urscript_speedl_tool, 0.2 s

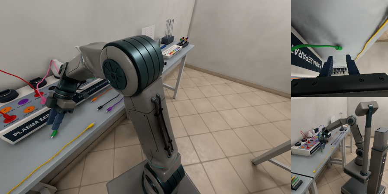R -379 396 258, -39 71 -59, 83 -1 -56, 33. Base. Camera 451, 0 69 73, 100 0 0

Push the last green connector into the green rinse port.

speedl(in_tool([-0.005, 0.000, -0.002, -0.01, 0.12, -0.20]), a=5)
rq_move(178)
set_base([0.000, 0.000, 0.00])
